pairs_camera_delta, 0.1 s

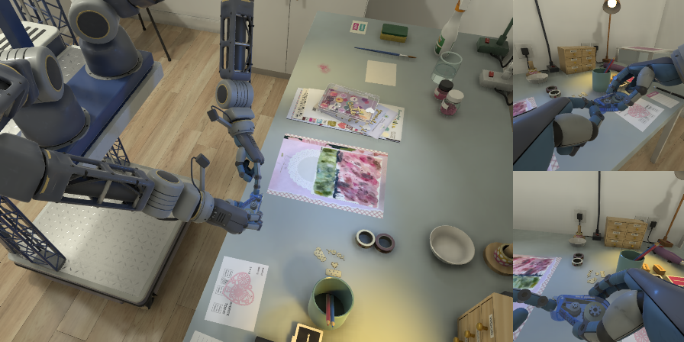R -14 92 822, 43 5 90, 78 49 -39, 36, tips 13 10 104, 20 58 105, 5 60 105, -9 37 47. L -42 26 883, -40 91 11, -85 -41 33, 0, tips 28 -66 79, 24 -93 102, 5 -34 54, -8 -32 49. Camera 817, -1 -61 -79

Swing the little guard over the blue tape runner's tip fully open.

R: position x=+0 y=+0 z=+0 grip=-15 thumb thumb_x=+3 thumb_y=+33 thumb_z=-8 index index_x=-2 index_y=-14 index_z=-4 middle middle_x=+0 middle_y=-16 middle_z=-6 ring ring_x=+0 ring_y=+0 ring_z=+0 | L: position x=-4 y=+2 z=-1 thumb thumb_x=+0 thumb_y=-1 thumb_z=+0 index index_x=+0 index_y=+1 index_z=+0 middle middle_x=+0 middle_y=+0 middle_z=+1 ring ring_x=+0 ring_y=+0 ring_z=+1
